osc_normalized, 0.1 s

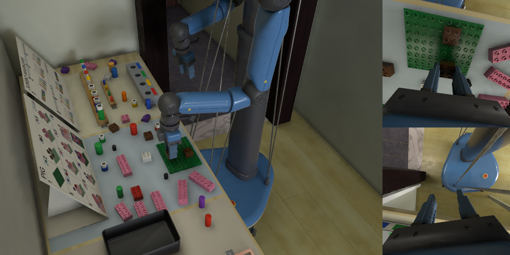R 75 -216 88, -19 -1 -98, -9 100 0, 46. L 402 111 48, 1 0 -100, 28 96 1, 30. Base. Camera 958 941 1056, -46 -59 -67, -79 61 0

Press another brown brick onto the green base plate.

[0.000, 0.000, 0.000, 0.000, 0.000, 0.000, 0.02, -0.007, -0.003, -0.002, 0.000, 0.000, 0.000, 1.00, 0.000, 0.000, 0.000]
